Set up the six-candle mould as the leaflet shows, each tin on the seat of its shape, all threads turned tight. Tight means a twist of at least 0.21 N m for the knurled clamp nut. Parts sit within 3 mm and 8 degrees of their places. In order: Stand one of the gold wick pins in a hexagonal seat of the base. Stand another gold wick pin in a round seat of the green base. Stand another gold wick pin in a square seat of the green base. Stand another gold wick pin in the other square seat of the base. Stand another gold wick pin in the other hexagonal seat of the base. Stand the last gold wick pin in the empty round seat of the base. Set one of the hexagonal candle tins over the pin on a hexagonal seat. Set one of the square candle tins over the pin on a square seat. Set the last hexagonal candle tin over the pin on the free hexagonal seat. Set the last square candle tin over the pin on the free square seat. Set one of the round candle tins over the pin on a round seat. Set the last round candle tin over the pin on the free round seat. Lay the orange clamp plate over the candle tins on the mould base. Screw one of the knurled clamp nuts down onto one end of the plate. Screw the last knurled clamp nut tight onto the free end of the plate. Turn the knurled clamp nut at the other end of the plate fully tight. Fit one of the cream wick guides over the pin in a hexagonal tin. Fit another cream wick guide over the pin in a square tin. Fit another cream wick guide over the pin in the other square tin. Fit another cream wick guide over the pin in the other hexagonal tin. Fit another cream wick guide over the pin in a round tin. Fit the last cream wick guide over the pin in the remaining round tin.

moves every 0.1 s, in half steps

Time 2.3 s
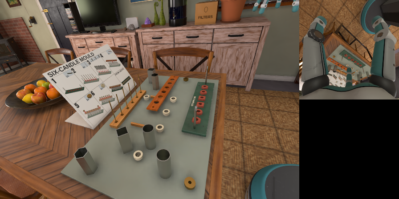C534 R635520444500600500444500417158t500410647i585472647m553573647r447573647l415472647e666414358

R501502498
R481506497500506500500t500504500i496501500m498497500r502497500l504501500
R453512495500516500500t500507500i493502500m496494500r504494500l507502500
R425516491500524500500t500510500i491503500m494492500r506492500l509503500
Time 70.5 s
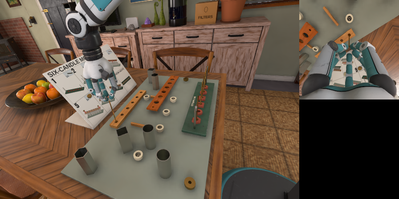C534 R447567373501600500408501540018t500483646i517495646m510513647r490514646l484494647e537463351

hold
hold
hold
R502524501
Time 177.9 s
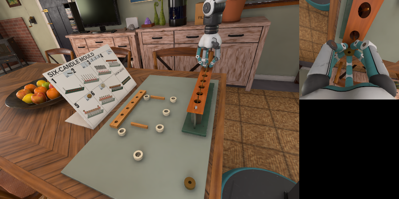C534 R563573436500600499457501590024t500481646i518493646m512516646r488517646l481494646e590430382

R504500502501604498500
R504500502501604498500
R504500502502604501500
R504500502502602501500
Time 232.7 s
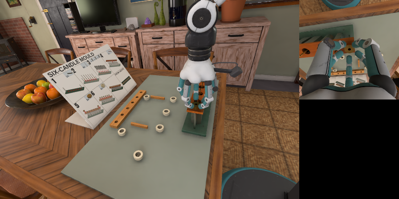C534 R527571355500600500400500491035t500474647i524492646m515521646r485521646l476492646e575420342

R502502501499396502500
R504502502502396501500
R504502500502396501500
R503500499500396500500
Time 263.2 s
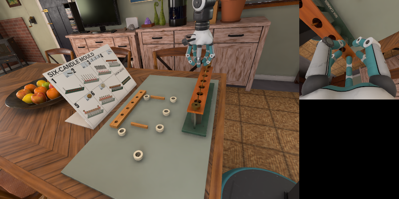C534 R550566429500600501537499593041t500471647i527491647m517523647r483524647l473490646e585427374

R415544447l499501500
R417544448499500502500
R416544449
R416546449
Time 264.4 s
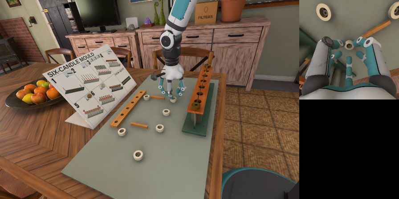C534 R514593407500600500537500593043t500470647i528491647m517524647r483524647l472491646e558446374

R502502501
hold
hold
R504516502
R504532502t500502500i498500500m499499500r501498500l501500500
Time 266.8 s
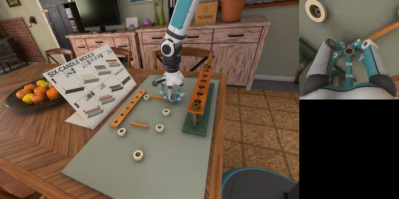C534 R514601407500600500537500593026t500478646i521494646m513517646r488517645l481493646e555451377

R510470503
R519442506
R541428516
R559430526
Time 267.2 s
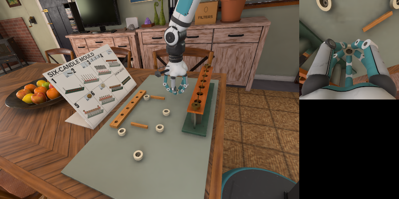C534 R520589410500600500537500593026t500478646i521494646m513517646r488517645l481493646e561443375

R570432530
R574434532
R574436532
R575436530
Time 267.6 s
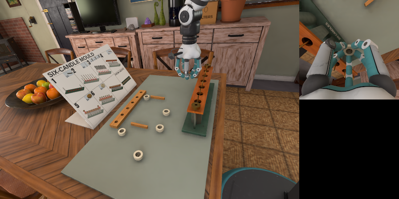C534 R535574417499600500537500593026t500478646i521494646m513517646r488517645l481493646e575431373

R575436530t500508496m493491494r507492495
R575436530
R574436532
R570442530
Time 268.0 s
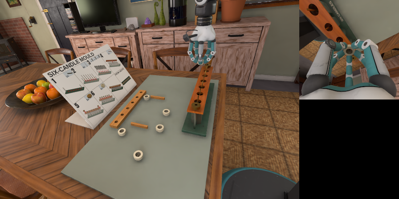C534 R551560423499600500537500593026t500478646i521494646m513517646r488517645l481493646e589422369

R555472524
R540504515
R520514509
R508508502
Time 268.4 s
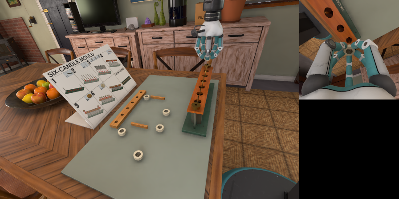C534 R558559426500600500537500593026t500478646i521494646m513517646r488517645l481493646e593421368

hold
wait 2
Rt500509496l510504495
hold
hold
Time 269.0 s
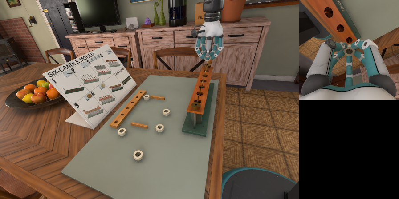C534 R558559426500600500537500593026t500479646i521494646m513517646r488517645l481494646e593421369

R502524501
R502544501
R502544501
R503534499
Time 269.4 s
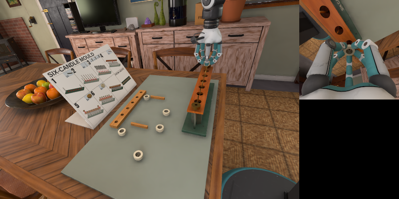C534 R558566427500600500537500593026t500479646i521494646m513517646r488517645l480494646e591424373

R503536499
R503542499
R502538501
R500526500
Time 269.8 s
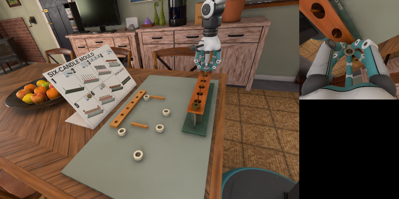C534 R558574427500600500537500593026t500479646i521494646m513517646r488517645l480494646e588428378

R501512498
hold
hold
Rt500507496i492502496m495493496r504494496l507503496
Rt500502499i497501499m498498499r502498499l503501499
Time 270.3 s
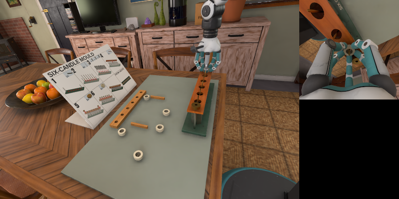C534 R558575427500600500537500593026t500479646i521494646m513517646r488517646l480494646e588428378

Rt500499500i501500500m500501500r500501500l499500500
hold
Rt500499500m501500500r499500500
Rt500499500i501499500m501500500r499500500l499499500
Rt500497500i502499500m502502500r498502500l497499500
Ri503499500
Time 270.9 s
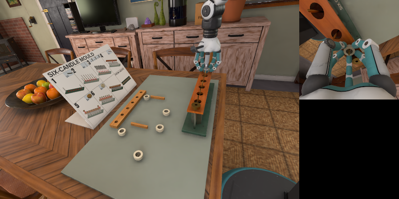C534 R558575427500600500537500593031t500476646i523493646m514519646r486519646l479493646e588428378

Rt500499500i501499500r499501500l497499500
Rm501502500
R503496499t500499500m502503500r500501500l497499500
R501470498t500497500i502499500m503505500r498503500l493498500
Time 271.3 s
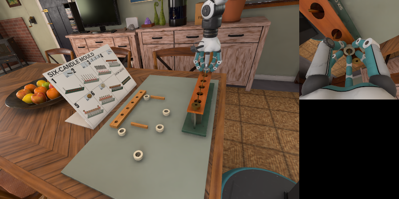C534 R558574427500600500537500593036t500474646i525492646m516521646r485521646l475492646e588428378

R494446494i503499500m502503500l495498500
R473442478t500497500l497499500
R451456460i502499501r499501501
R435488448r499501501
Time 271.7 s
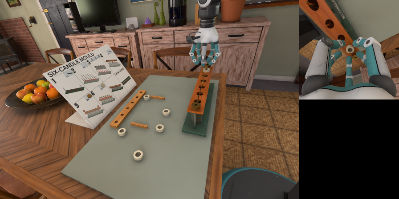C534 R551563421500600501537500593042t500471646i528491646m518524646r483523646l471491646e589423369

R428520444l501500500
R429536443t500500501
R429538443
R429538443
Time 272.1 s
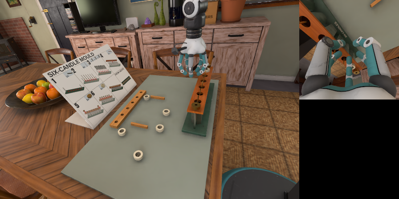C534 R537569410501600500537499593043t500471647i528491647m518524646r483524647l472491646e580426367

R429538443
R429538443
R429538443
R429538443
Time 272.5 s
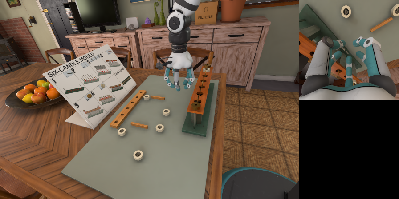C534 R521577397501600500537499593043t500471647i528491647m518524646r483524647l472491646e568431365

R431538444
R432542445
R438546450
R458552468
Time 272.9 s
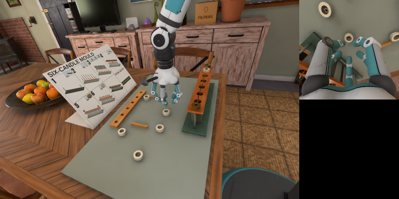C534 R504588384501600500537499593043t500471647i528491647m518524646r483524647l472491646e556440361

R481550485
R496532495
hold
hold
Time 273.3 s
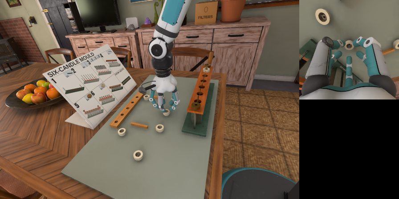C534 R503593383500600500537500593043t500471647i528491647m518524646r483524647l472491646e551445361

hold
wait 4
R504500502
hold
hold
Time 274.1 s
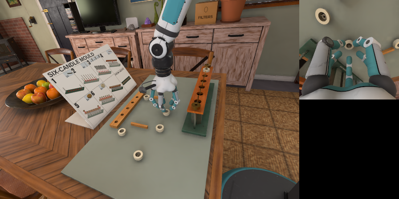C534 R503593383500600500537500593043t500471647i528491647m518524646r483524647l472491646e552444361

hold
R502518501
R504534502t500503500i498501500m499500501r501498500
R504538502t500502499i498501499m499500500r501498499
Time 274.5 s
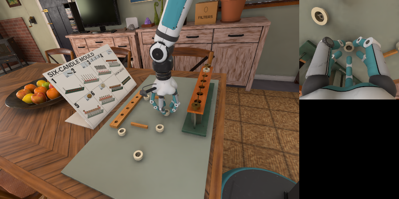C534 R503598383500600500537500593041t500472647i527491647m517524647r483523647l472491646e550447362

R502534501t500505498i493502497m496495498r504494497l505502498
R502520501t500501500i498500500m499499500r501499500l500500501
Rt500499500i501500500l499500500
Rt500502499i497501499m498497499r502498499l503501499
Rt500501500i500500501m500499500r500500501l501500500
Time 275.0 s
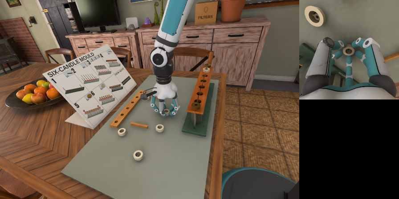C534 R503601383500600500537500593034t500475646i524492645m515521646r486520646l474492645e548450363

Rt500503501i497501501m498497501r502497501l504501501
Rt500503501i498501501m499498501l505502501
Rt500504500i496501500m498497500r503496500l504501500
Rt500505500i495502500m497495500r503495500l505502500
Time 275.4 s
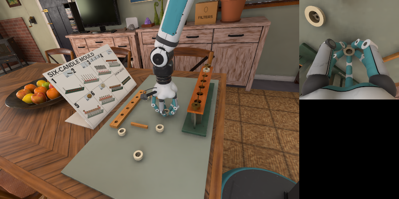C534 R503601383500600500537500593030t500477647i522493647m514519647r487519648l478493647e548450363

Rt500500499m497496500r501499499l505502500
Rt500502498i497501498m498498498r503495497l503501498
Rt500506497i493502496m496494496r506491495l507502496
Rt500510496i488504493m493491493r508488493l511504493
Rr508489493
